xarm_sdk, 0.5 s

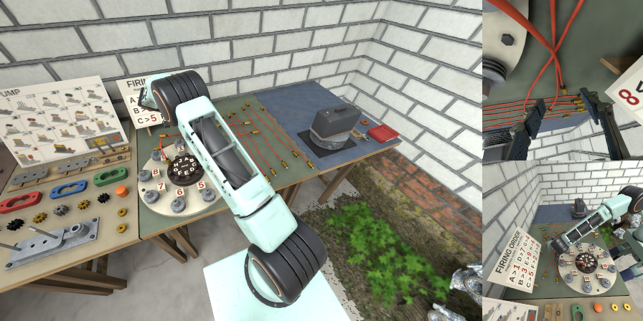R 702 -2 65, 22 -68 -70, 95 31 0, 70. Base. Camera -9 105 591, 60 -25 -76, -38 -92 0
arm.set_servo_cartesian([701.6, -1.8, 65.0, -179.8, 45.9, 108.0])
arm.set_gripper_position(429)
base.move(0.0, 0.0, 0.0)

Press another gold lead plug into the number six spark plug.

arm.set_servo_cartesian([711.8, -22.4, 44.4, -180.2, 46.2, 107.2])
arm.set_gripper_position(135)
base.move(0.1, -0.1, 0.0)
